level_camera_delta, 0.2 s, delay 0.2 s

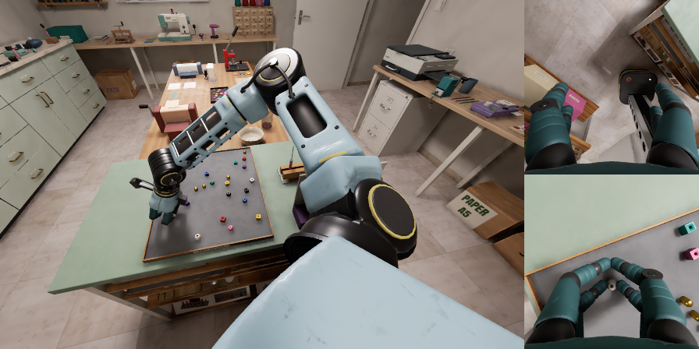R -294 499 317, -37 93 5, 15 0 99, 0, tips 19 -8 130, 19 5 130, -19 14 130, -19 -14 130. L -469 261 -137, 0 100 0, 58 0 81, 112, tips 19 66 131, 19 -66 131, -19 -66 131, -19 66 131. Base. Head -54 46. Camera 530, 0 72 70, 100 0 0

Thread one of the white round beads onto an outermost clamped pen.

R511469505500504500501t500503499i500496498m500494499r500506499
